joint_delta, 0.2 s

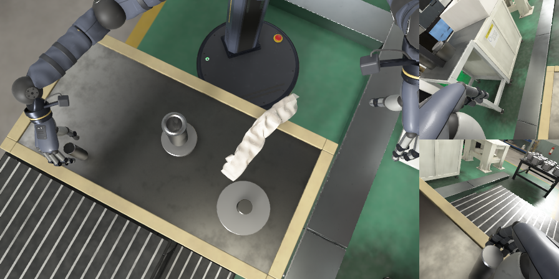R joints -13 64 44 50 86 -68 -29, 356 -769 90, 16 27 -95, 90 -43 3, 56, tips 15 11 125, 21 81 126, 4 81 125, -13 81 122, -27 83 109. L joints 95 -12 -35 56 25 -110 38, 628 -49 454, 0 0 -100, -100 0 0, 96, tips 15 12 123, 21 -106 124, 4 -106 125, -13 -107 122, -28 -104 102. Torso joints 630. Camera 687 -443 1093, -22 8 -97, 31 95 1

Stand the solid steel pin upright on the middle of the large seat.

R499500501501500500500494t500501500i500499500m500499500r500500500l500500500
